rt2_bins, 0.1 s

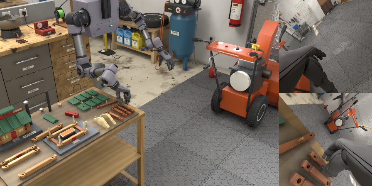R 489 -221 791, 35 -12 -93, 1 99 -12, 21, tips 15 29 124, 22 65 125, 5 65 125, -11 40 66, -27 38 60. L 303 443 774, 0 0 -100, -100 0 0, 96, tips 15 12 123, 26 -105 124, 5 -106 125, -16 -106 122, -40 -102 103. Base. Camera 1642 -1295 1755, -60 63 -49, 73 68 -1

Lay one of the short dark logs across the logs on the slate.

0 128 128 126 128 128 128 199 128 128 128 128 128 128 128 128 128 128 128 128 128 128 128 128 128 128 128 128 128 0 128 128 128 128 128 128 128 128 128 128 128 128 128 128 128 128 128 128
